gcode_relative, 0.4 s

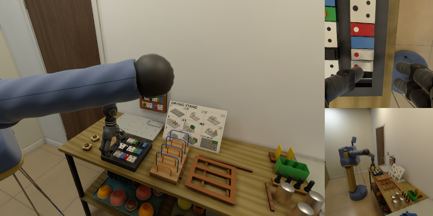R 523 -248 94, -8 0 -100, -95 -30 8, 52, tips 0 -38 176, 15 37 177, -15 36 178. Base. Camera 168 -915 738, 69 57 -45, 65 -76 2

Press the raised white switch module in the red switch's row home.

G91 G1 X0.9 Y-0.5 Z-16.8 A-0.5 B0.3 C0.0 S52.5
M100 (index) 0.0 -0.1 1.0
